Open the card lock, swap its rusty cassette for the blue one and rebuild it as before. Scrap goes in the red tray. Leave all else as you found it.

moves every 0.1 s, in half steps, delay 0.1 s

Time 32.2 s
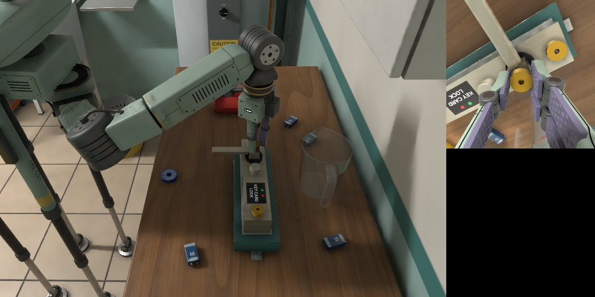C543 R514636402500600499542500591023e435609373

R500498506501414502500
R500498506501452502500
R499498504502482499500
R499498504502496499500
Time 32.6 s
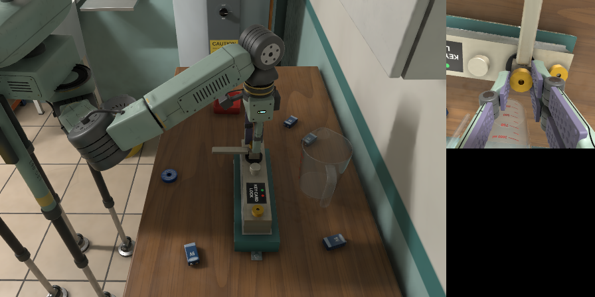C543 R514636402500600499485501599023e436609374

hold
R500500500500500500500
hold
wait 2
R499498504500514500510
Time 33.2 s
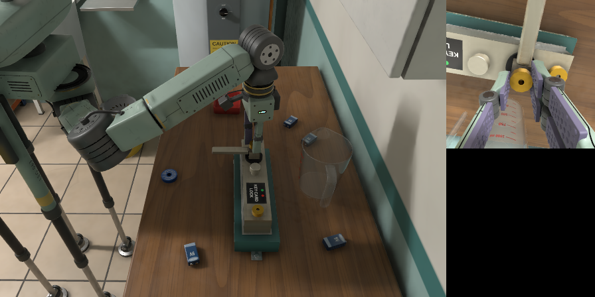C543 R514636402500600499483501599023e435609373

R499498504500534500500
R499498504502566499500
R499498503502596499500
R500500500500610500500
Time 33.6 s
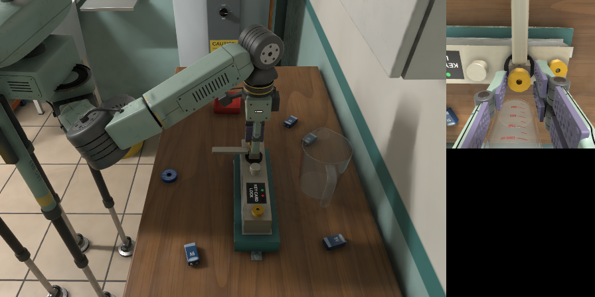C543 R514636403500600500509500600034e435607374

R500500500501614502500
R500500500500614500500
R500500500500614500500
R499500498500614500500e485468511
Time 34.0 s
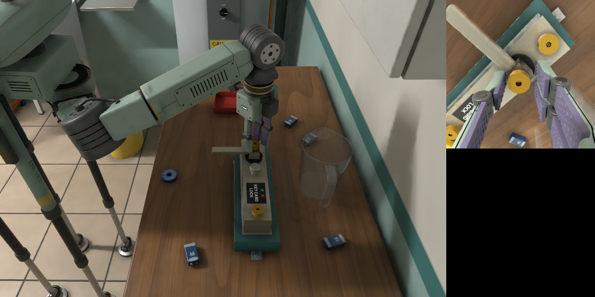C543 R514636403500600500578500562033e433603375

R500500500502612499500e489480505
R500498500500614500500e496494501
R500500500500612500500e501504497
R500500500500612500500e499502498
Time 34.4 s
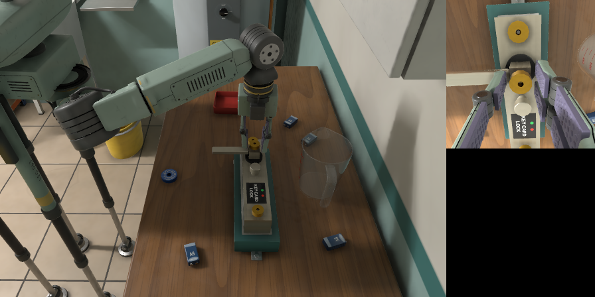C543 R514636403500600500598500483033e431598376

R500500500500612500500e496496501
R500500500500614500500e500500500
R500500500500614500500
R500500500500612500500e499502498
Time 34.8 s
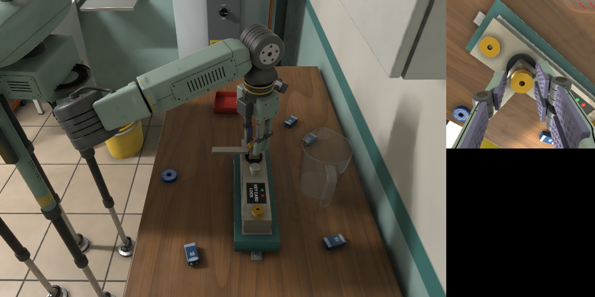C543 R514636403500600500554500416033e431598376

R500500500500614500500
R500500500500614500500e501508497
R500500500500616500500
R500500500500612500500e500502500
